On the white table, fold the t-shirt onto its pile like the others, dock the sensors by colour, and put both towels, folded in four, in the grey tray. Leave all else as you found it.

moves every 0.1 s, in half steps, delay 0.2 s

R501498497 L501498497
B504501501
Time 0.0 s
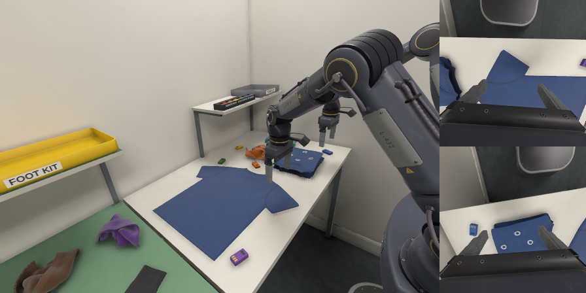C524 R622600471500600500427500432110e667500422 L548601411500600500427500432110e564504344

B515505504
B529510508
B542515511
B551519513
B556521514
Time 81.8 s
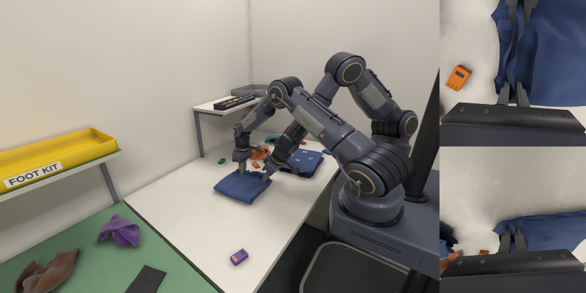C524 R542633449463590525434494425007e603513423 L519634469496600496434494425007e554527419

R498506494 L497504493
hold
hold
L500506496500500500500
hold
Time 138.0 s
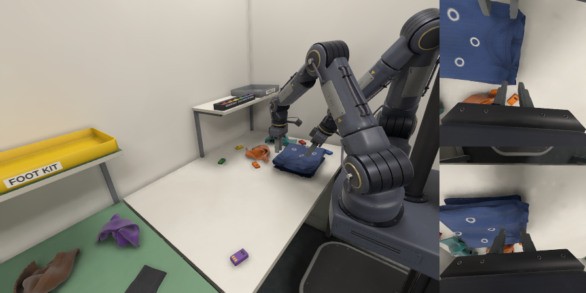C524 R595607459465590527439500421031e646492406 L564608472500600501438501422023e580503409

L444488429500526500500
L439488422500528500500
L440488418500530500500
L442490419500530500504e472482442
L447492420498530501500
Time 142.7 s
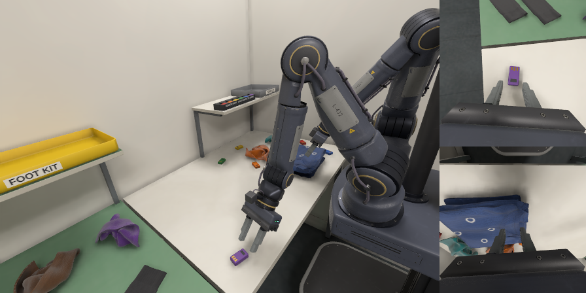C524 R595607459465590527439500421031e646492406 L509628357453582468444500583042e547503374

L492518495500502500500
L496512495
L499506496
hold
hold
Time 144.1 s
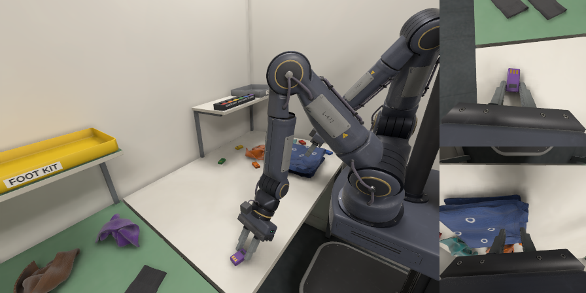C524 R595607459465590527439500421031e646492406 L507633355453582468444500583027e541507375

hold
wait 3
R503498501
R500498504503500501500
R493496511503500503500
R486496520506502504500 L502498499
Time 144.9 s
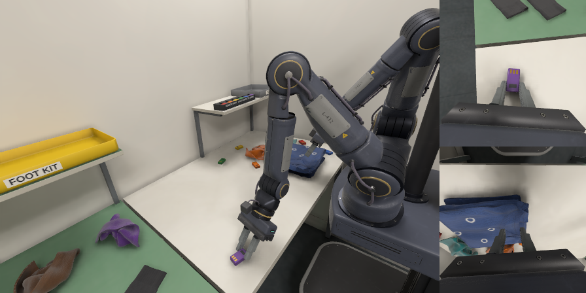C524 R595607459465590527439500421031e646492407 L507633355453582468444500583027e542507375

R481494530506502504500e483498523
R479492540508504505500e479498529
R478492551510504505500e478496538
R479492559514506503500e478494549
R484490572516510503500e477494558
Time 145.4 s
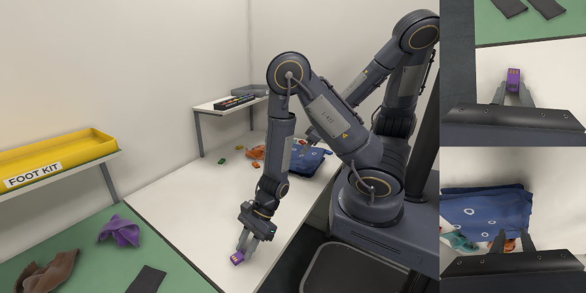C524 R590606466463587533437502422031e641491414 L507633355453582468444500583027e542507375

R491488580517514500500e481494563
R503490588516516496500e483496568
R517494596515520490500e486498576
R530496598514522486500e491500578
R545500592510524481500e497502578
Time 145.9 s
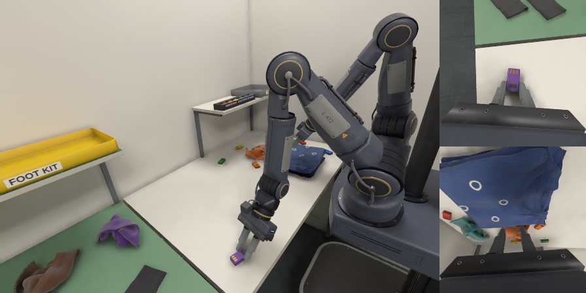C524 R588604487468582548429513431031e636490430 L507633355453582468444500583027e542507374

R559504585506526476500e502504578
R574508577498528473500
R584510565491528469500
R588512548482528468500
R588512529474524471500
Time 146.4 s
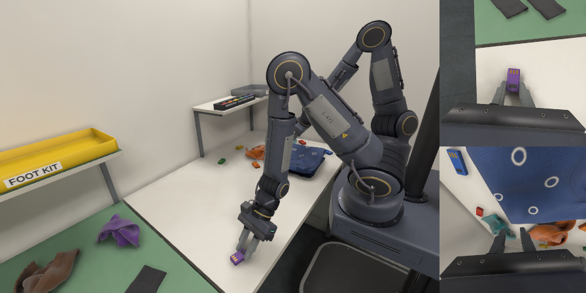C524 R601605509497583556420531449031e637492451 L507633355453582468444500583027e542507374

R584510513469522473500e535510566
R579508500462520478500e540510562
R570506489458516484500e541510553
R557500481456512491500e539508543
R547496476456510495500e539508537
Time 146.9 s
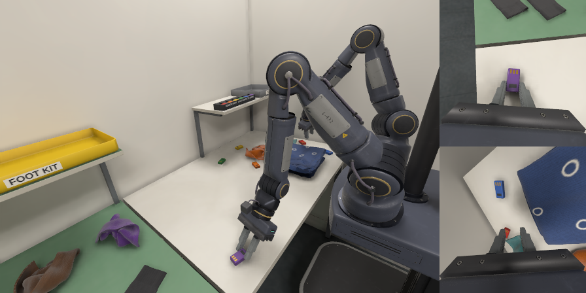C524 R623608514527592529419538456031e647494467 L507633355453582468444500583027e542507374

R535492474456506502500
R526488473458504507500
R516484475464504511500
R511482479468502512500e530506517
R506482483474500512500e526506514
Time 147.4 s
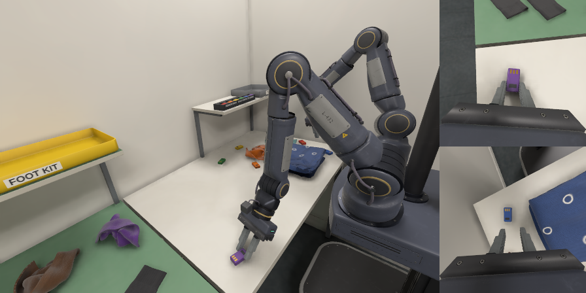C524 R632607508528596491416520450031e656495473 L507633355453582468444500583027e542507374

R505484485480500510500e521504509
R503486490484500508500
R502492493489500506500
R501496497495500504500
R501498497
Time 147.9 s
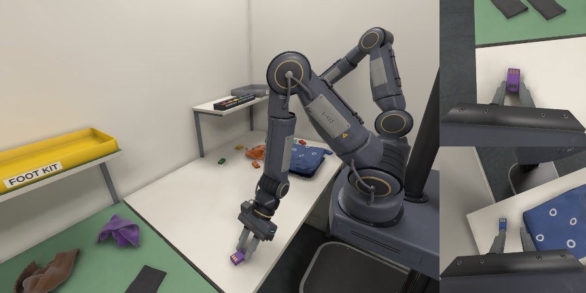C524 R633603504519594472415502448031e661496476 L507633355453582468444500583027e542507374

hold
hold
hold
R503502503 L502490499
R505508507497502499503 L503480501
R509518512494504496500 L505464502
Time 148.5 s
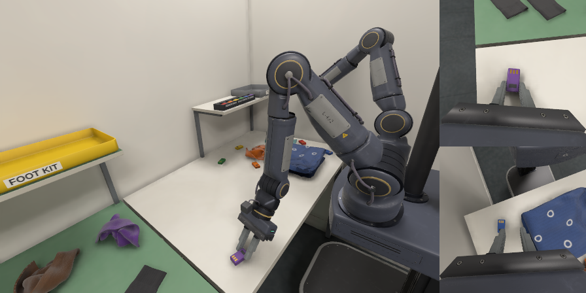C524 R633603504518594471415500448031e661496476 L507633355453582468444500583027e542507374

R513526517490506495505 L508452504500498500500
R515532522489506493500 L512446508502488495500e566456505
R515534524489506493500 L514450514507480491500e566460505
R514536525489506493500 L510452522511478489500e557464481
R513534523488508496505 L512458526511478489500e540472453
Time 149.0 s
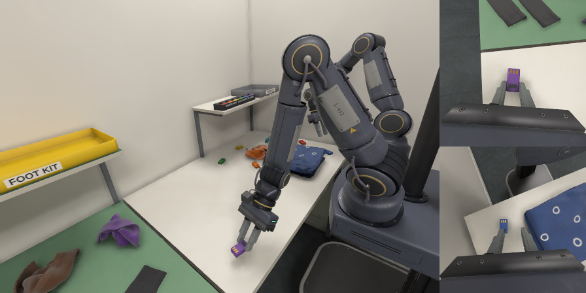C524 R636609509520591463413500451036e655502484 L509623357456584467440501580027e556497374

R513534523487508494500 L514462531511476489500e529482446
R514534525489506493500 L515466535510476488500e520488456
R513530523490506495500 L512472538510478488500e512494474
R512528521490506495503 L510478537509480490500e504496488
R510522515492504496500 L509486529508486493500e500498496
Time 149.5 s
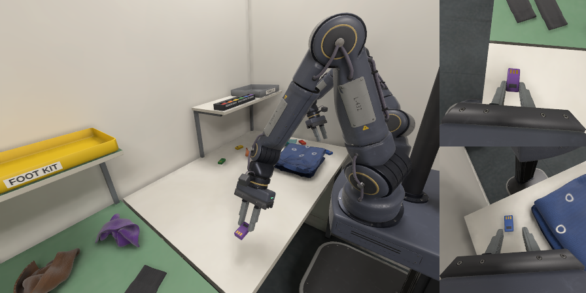C524 R639618515523585452410500457041e650513495 L511613365471590468425500567027e563492363

R505512509497502497500 L507492519505492496500
hold
R502500499 L501498502502498499500
hold
L501500497500500500500
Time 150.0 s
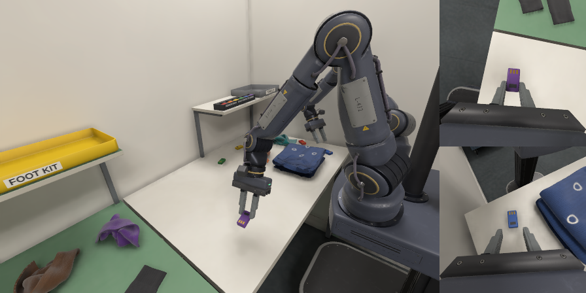C524 R640622518523582448409500459044e648517499 L513610371478593470420500560027e564492362

R501500497
R502504495
R504508492
R506516487
R507524485500500500497 L500498500
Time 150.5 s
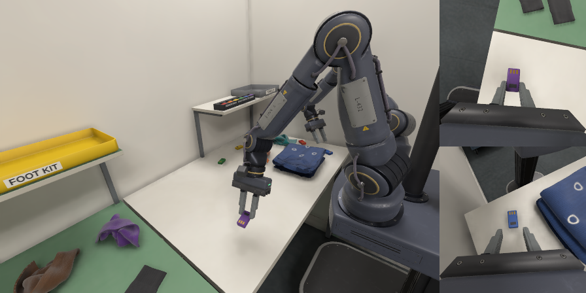C524 R641623518523582448409500459044e648517499 L513610370478593470420500559027e563492362

R508528482
R510528481
R510526481
R508526482500498500500
R506520487
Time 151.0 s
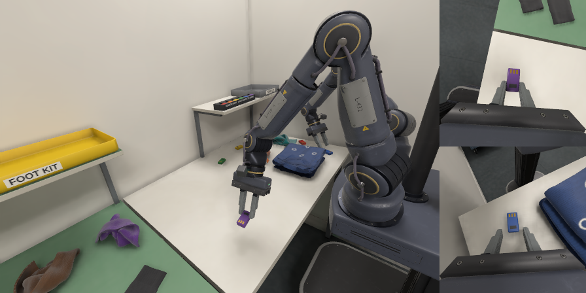C524 R643629514524582448409500459041e647519500 L513610371478593470420500559027e563492362

R505514490
hold
hold
hold
R500498500500500500460
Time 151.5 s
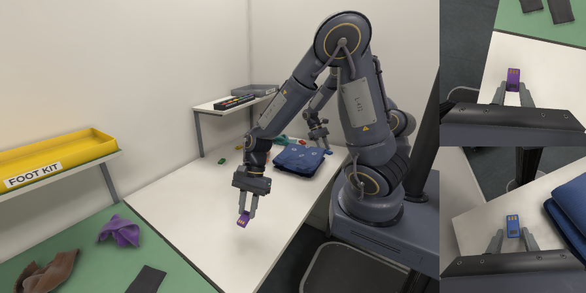C524 R644633511524582448409500459041e647521501 L513610371478593470420500559027e563492362

hold
hold
R501500497
hold
hold
hold
